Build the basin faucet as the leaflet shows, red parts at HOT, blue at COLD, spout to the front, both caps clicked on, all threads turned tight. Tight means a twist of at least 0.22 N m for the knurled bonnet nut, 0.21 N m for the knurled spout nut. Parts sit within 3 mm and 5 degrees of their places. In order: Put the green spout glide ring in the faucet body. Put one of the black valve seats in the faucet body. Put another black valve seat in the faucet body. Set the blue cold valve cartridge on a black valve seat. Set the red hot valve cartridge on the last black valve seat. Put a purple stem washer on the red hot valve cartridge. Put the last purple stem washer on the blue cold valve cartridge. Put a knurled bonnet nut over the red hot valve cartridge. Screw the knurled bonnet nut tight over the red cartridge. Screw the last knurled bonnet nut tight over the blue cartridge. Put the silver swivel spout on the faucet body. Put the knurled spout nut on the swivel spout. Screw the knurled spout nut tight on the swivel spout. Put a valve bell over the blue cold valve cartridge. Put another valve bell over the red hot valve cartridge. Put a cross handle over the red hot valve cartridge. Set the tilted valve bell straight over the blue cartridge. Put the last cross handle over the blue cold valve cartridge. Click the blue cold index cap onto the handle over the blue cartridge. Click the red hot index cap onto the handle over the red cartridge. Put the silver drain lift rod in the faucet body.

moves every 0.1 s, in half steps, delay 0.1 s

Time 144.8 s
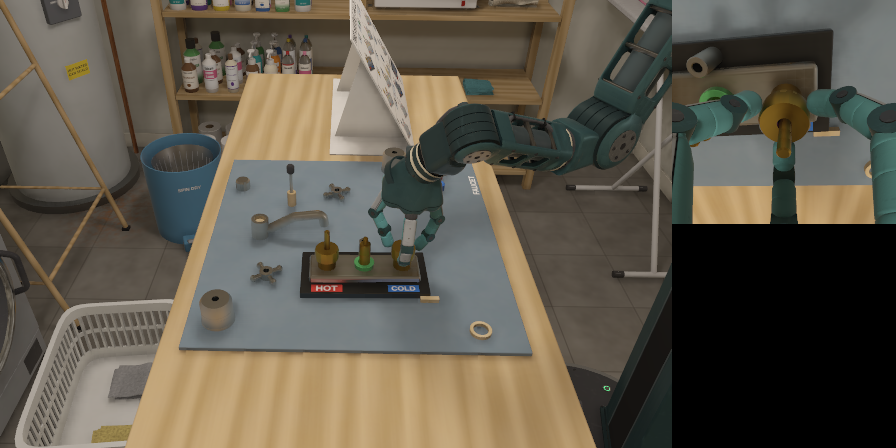C537 R529656437495600502588505452039t500473652i524514652m476514652e605615456

R501500502502400506500t500499500i498499500m502499500
R501500502501438504500i496498500m503498500
R500500500500486503500
R500500500500542500500t500503500i497498499m503498499
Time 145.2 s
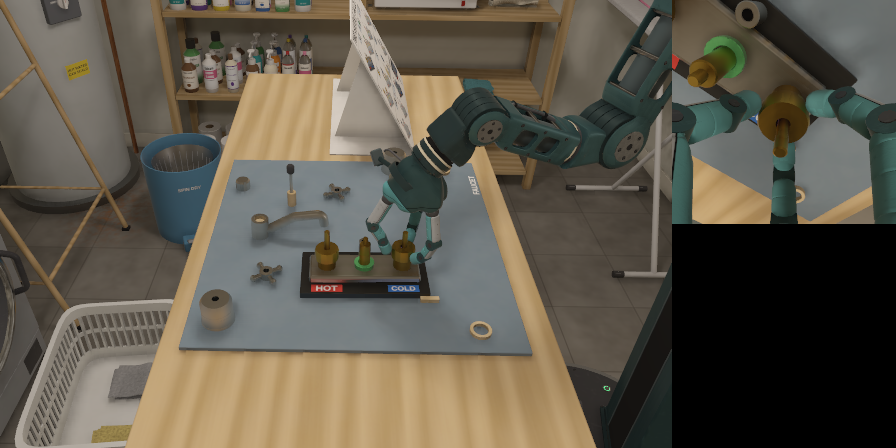C537 R529656437491600499598509517038t500472652i523513652m477513652e611618463

R500502500500586497500t500508498i491495496m509495496
R497500497500604500500t500512496i486492493m514492493
R497500497501608502500t500512495i486492493m516491492
R497500497501610502500
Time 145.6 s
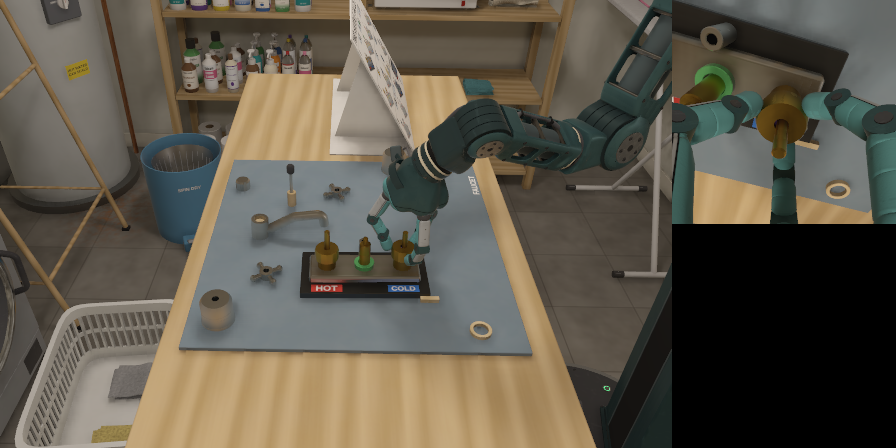C537 R530656437492600503594508466034t500474652i521512652m478513652e607616458

R496498498500610500500
R496498498500608500500
R497498500500600500500t500508497i490495496m511494496
R496498501502564499500t500503499i497498499m504498499
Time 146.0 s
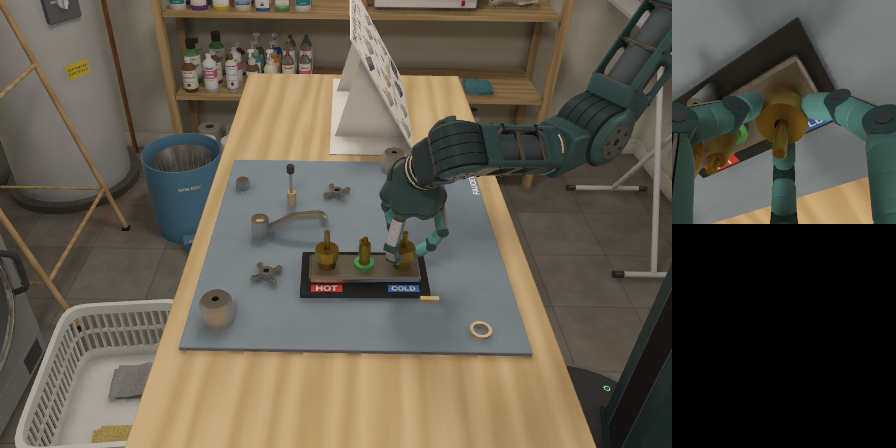C537 R529656436496600508539509408033t500474652i520512651m478512651e595608449

R498498501502516499500t500499500i501500500m499500500
R498498501499458498500t500499500m499501500
R500498503499414498500t500499500i500500499
R503500503500394500500
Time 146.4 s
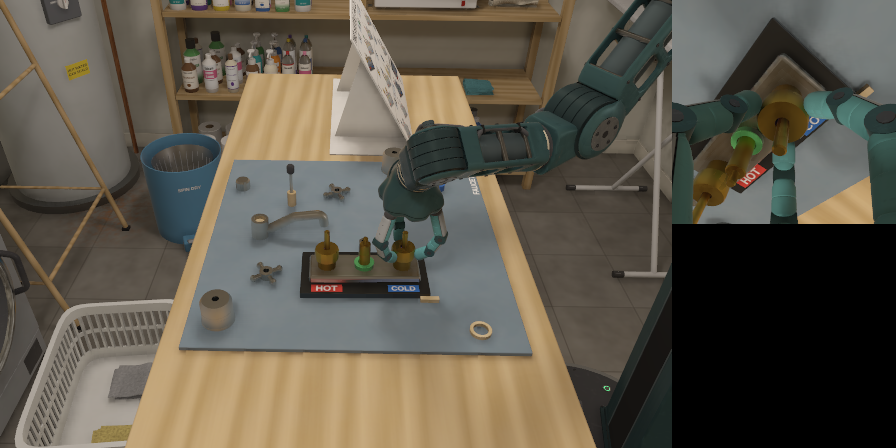C537 R529656436498600509526509404037t500472652i523513652m477513652e592605447

R503500503500392500500
R501500502500392500500
R501502502499392498500t500501500
R500502503499392498500i498499500
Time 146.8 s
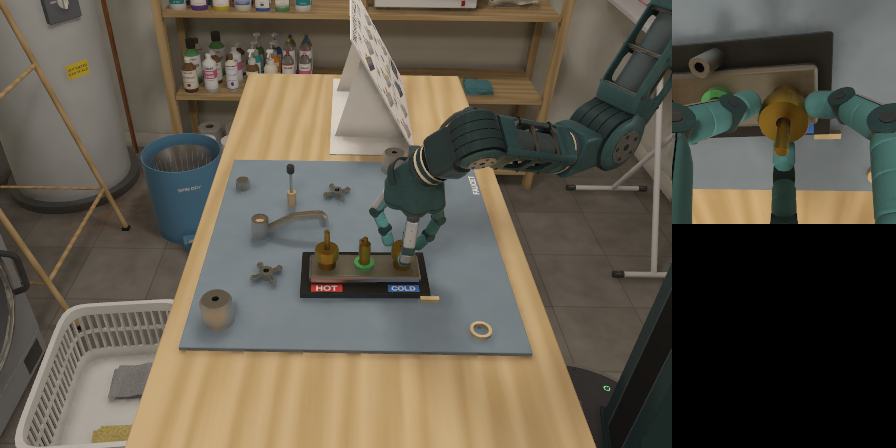C537 R529656436493600505587509452038t500472652i523513651m477514652e605615456

R500500503498400501500t500499500i502501501
R498498501500438503500m503498500
R500500500498486501500t500502499i498499499
R502502499500542500500t500508498i491495497m509495497
